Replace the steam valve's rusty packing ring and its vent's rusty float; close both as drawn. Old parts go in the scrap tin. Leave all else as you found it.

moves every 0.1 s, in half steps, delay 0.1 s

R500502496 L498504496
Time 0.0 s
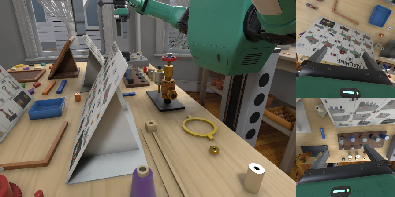C523 R466522501499600500464500593110e491480585 L453509383500600500464500593110e531470330

R504500487500528500500
R513500473500572500500
R517498464502598499500e505490502
R520498460502604499460e504486500
R520498460500604500460e506484499
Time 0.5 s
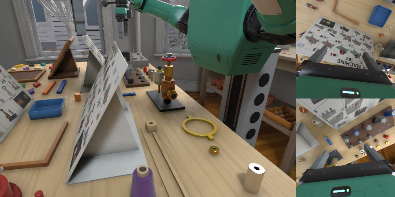C523 R469521495499600500519500598100e489476582 L453509383500600500464500593110e531471330

R520498460500606500460e507484501 L499502498
R521498462500606500466e507482496
R518498461500606500500e508482498
R518496461500606500500e508480498
R520498460500604500500e510478497
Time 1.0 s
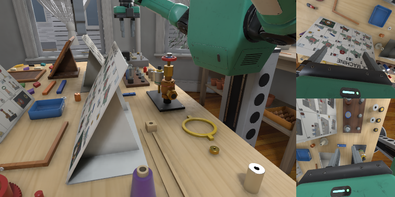C523 R475520485500600501594500535036e486466574 L453509383499600500464500593110e531470330

R521498462500604500500e513476498
R521498462500606500500e514474497
R520498460500606500500e515470494
R520498460500606500500e517468494
R520496460500606500500e520464492
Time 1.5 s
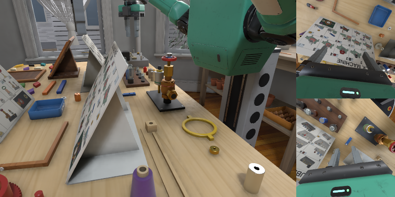C523 R482519475500600500579500439036e485454564 L453509383500600500464500593110e531470330

R520496460500604500500e524462490
R518498461500604500500e526460489
R519498463500606500500e520470490
R521498462502606499500e513478491
R518498461502604499500e511484490
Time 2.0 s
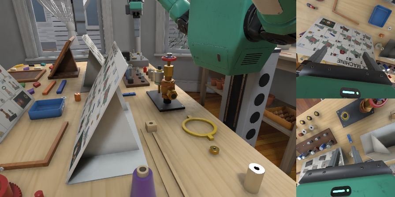C523 R488518465500600500490500400036e488441552 L453509383499600500464500593110e531470330

R518498461501604502500e513482491
R519498463501604502500e526470489
R514498475500578500500e531472500
R504500487500536500500
hold
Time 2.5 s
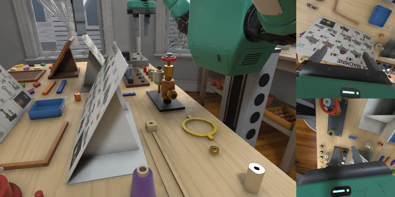C523 R493517457499600500419500442036e492432541 L453509383499600500464500593110e531470330

hold
hold
hold
hold
R497504495
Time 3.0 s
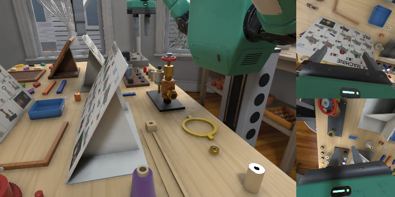C523 R493517457500600500418500442036e492431540 L453509383499600500464500593110e531470330

hold
R497504495
hold
hold
B500501500
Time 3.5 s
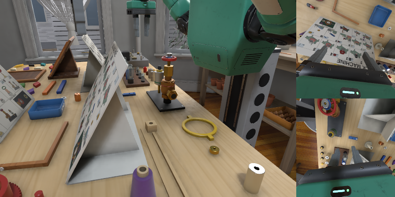C523 R492518456500600500418500442036e492431540 L453509383499600500464500593110e531470330

B498508496
B494520488
B490534480
B488546473
B486553469
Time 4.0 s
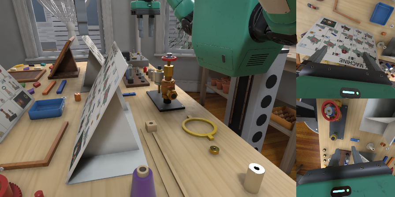C523 R499518453500600500416500446036e500431535 L456509381500600500468500595110e533470325

B485557468
B485559472
B486550475
B489538478
B492525484
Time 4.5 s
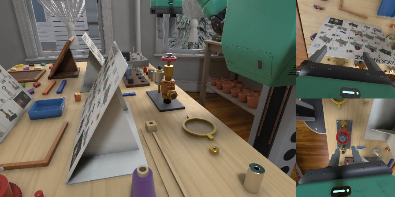C523 R516518436500600501410500456036e525434523 L466510369500600500479500598110e532471312

B495510492
hold
hold
R491504500499500498500
hold
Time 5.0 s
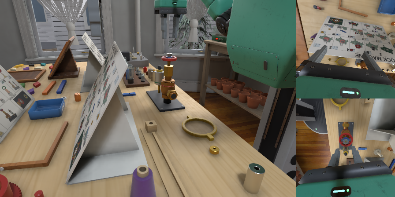C523 R519518436500600500409500458036e531434520 L467509370500600500481500598110e532471308

hold
R501500497
hold
hold
hold
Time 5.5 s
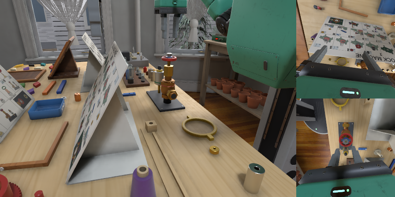C523 R519517436500600500410500457036e531434520 L468509370499600500481500598110e532471308

R497504499 L496504497
Re509506522
Re487532531
Re475546535
Re474550532
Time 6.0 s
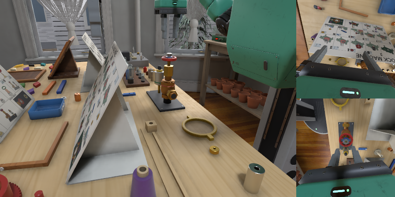C523 R519518436500600500410500457036e528438522 L468509369499600500481500598110e532471308

Re475552526
Re475552522
Re475552517
Re475552513
Re477552507
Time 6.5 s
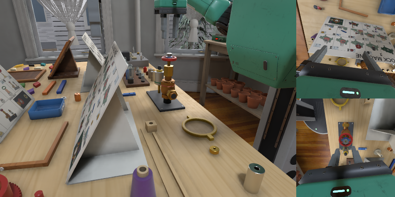C523 R519518436500600500409500458036e516456527 L468509369499600500481500598110e532471308

Re478552505
Re476554501
R497502499e478552496
Re478552493
Re477552485
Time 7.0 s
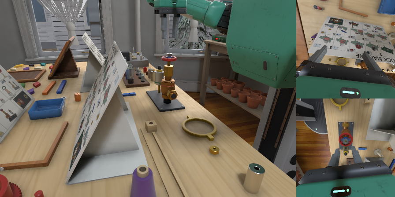C523 R519518436500600500409500458036e507475527 L468509369499600500481500598110e532471308

Re477554482
Re472572472
Re478562471
R496504497501500502500e481550467 L496502500
Re486530473
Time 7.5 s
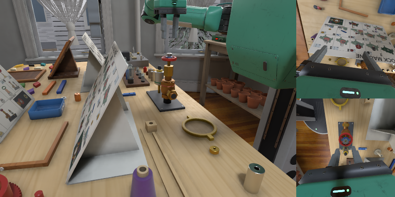C523 R519518436500600500409500458036e500495522 L468509369499600500481500598110e532472308

hold
hold
R496502497
hold
R496504497
R497522495e504478507
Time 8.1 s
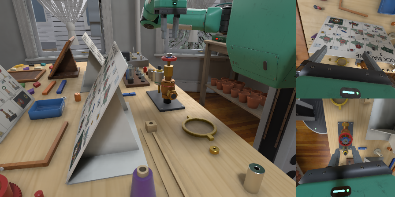C523 R519518436499600500409499458036e499501519 L468509369499600500481500598110e532471308

R500544491e509464513
R500554491e510464515
R497552490499500498500e507474514
R497542495e507476510
R496528497e506476508
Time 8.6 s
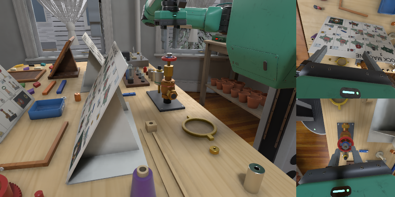C523 R519528434500600500409500458036e500498522 L468509370499600500481500598110e532471308

R496518497e505474506
R498512496e505468506
R499508498e505470506
R497506499e506470504
Re505476504
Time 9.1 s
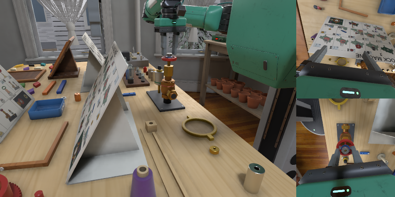C523 R519533434500600500409500458036e501495524 L468509370499600500481500598110e532471308

hold
R496502497500500500464
hold
hold
hold
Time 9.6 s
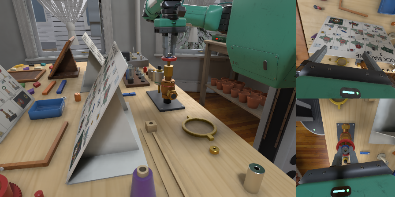C523 R519533434500600500409500458021e501494524 L468509370499600500481500598110e532471308

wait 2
R496502497500450500500
R496502497499400498500
R496502497499384498500
R498502496500384500500e496502493
R499502498500384500500
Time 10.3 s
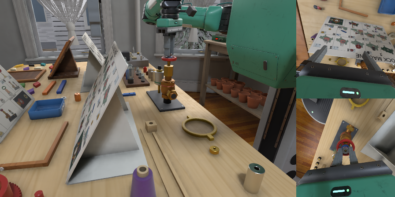C523 R519533434500600500449500414020e501498524 L468509369499600500481500598110e532471308

R497502499499382498500e504478503
R497502499499382498500e505472504
R497502499500384500500
R497502499500384500500e498496496
R498502501499384498500e504474500
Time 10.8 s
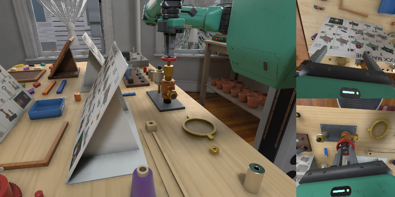C523 R519533434500600500556500417019e501499523 L468509369499600500481500598110e532471308

R498502501500384500500
R496502502500384500500e501492497
R496502502501382497500e501486502
R496502502502382499500e503472501
R496502502500384500500
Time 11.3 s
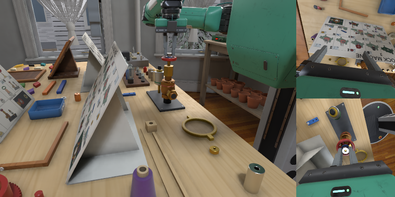C523 R519533434500600500599500515019e501499523 L468509369499600500481500598110e532471308

R495502503500384500500e501494497
R494502501502384499500e502472504
R494502501502384499500e503470501
R494502501500384500500
R494502501500384500500e500494496
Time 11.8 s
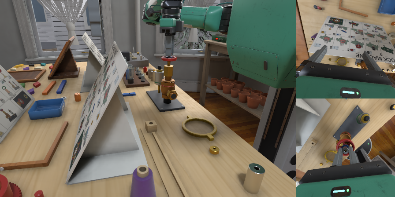C523 R520533434500600500530500595019e501498524 L468509369499600500481500598110e532471308

R493502499500382500500e504470503
R493502499500382500500
R495502498500384500500
R495502498500392500500e497500495
R495502498500434500500
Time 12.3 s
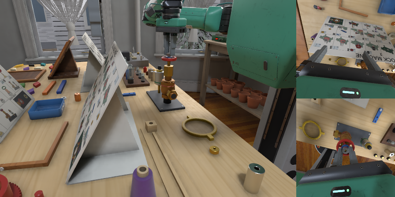C523 R520533434500600500427500568019e500500523 L468509370499600500481500598110e532471308

R495502498500478500500
hold
hold
R495502498500502500512
hold
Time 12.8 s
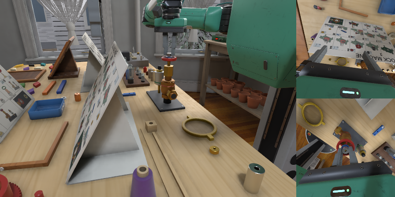C523 R519533434500600500410500543019e500501523 L468509369499600500481500598110e532471308

R496502497
R498502496500500500500
R498502496500508500500
R499502498500550500500
R497502499500594500500
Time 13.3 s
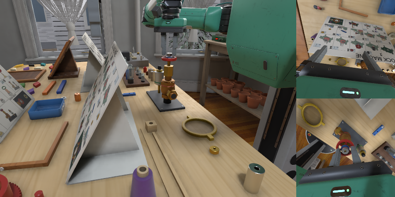C523 R519533434500600500411500546031e500500523 L468509369499600500481500598110e532471308

R496502497500612500500e505460506
R498502496500616500500
R499500498500618500500
R497502499500618500500e507464505
R496502497500616500500
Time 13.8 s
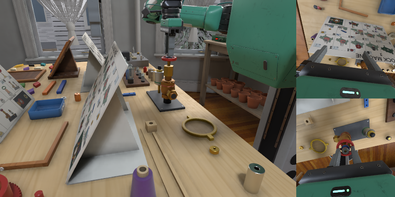C523 R519533434500600500493500600031e501495524 L468509369499600500481500598110e532471308

R496502497500616500500
R497502499500618500500e510460506
R499502498500618500500
R498502496500616500500
R496502497500616500500e511460503
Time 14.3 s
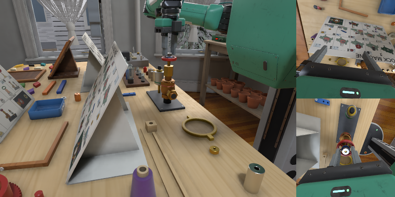C523 R519533434500600500587500549031e503489525 L468509370499600500481500598110e532471308

R496502497500616500500
R497500499501616502500
R499502498500616500500e513458503
R498502496500616500500
R498502496500616500500
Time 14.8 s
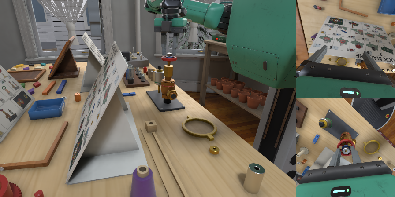C523 R519533434500600500582500443031e504482526 L468509370499600500481500598110e532471308

R496502497500618500500e515458503
R496500497500618500500
R499500498500616500500
R499502498502616499500
R497502499502616499500e518454500
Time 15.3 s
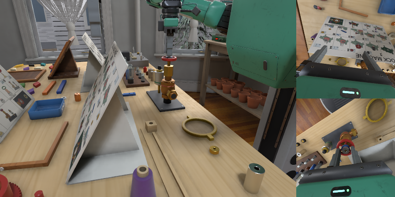C523 R519533434500600500484499401031e506476526 L468509369499600500481500598110e532471308

R496502497500616500500
R498502496501608502500
R498502496500568500500
R497502499500524500469
hold
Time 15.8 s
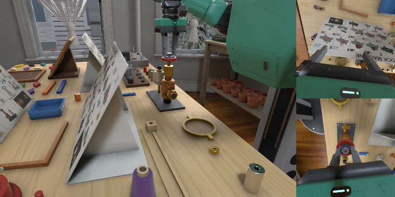C523 R519533434500600500410500456031e508469525 L468509369499600500481500598110e532471308

hold
hold
R496502497500490500500
R496502497499450498500
R496502497499406498500e503502505
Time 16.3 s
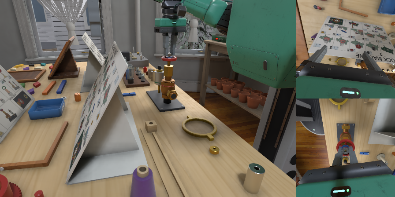C523 R519533434499600500411500455019e508469525 L468509369499600500481500598110e532471308

R497502499500386500500
R497502499500384500500
R497502499500384500500
R497502499500384500500e499508503
R497502499500382500500
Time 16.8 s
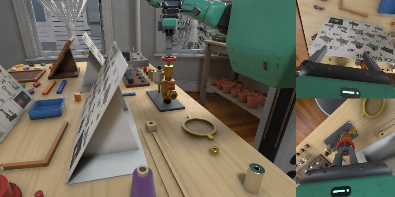C523 R519533434500600500492500400019e506476526 L468509369499600500481500598110e532471308

R497502499500384500500
R497502499500384500500e499508503
R497502499502382499500
R497502499502384499500
R497502499499384498500e501504502
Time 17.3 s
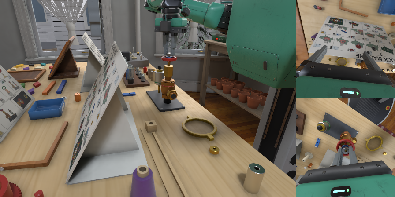C523 R519533434499600500586501450019e504483525 L468509369499600500481500598110e532471308

R497502499499382498500
R497502499500382500500
R496502500502384499500e496506497
R496502500501384497500
R496502500499384498500
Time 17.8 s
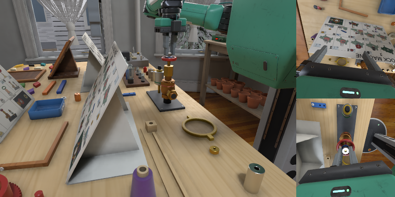C523 R519533434500600500583500556019e502490525 L468509369499600500481500598110e532471308

R496502500500384500500e499502498
R496502500500384500500
R496502500500384500500
R496502500500384500500e498502496
R495502498500382500500
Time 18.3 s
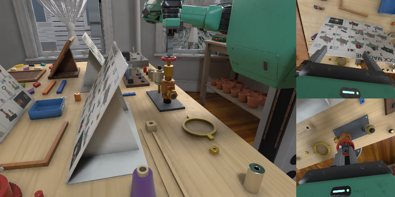C523 R519533434500600500486500599019e501496524 L468509369499600500481500598110e532471308

R495502498500382500500
R495502498500392500500e497502490
R496502497500434500500
R496502497500478500500
R496502497500496500500
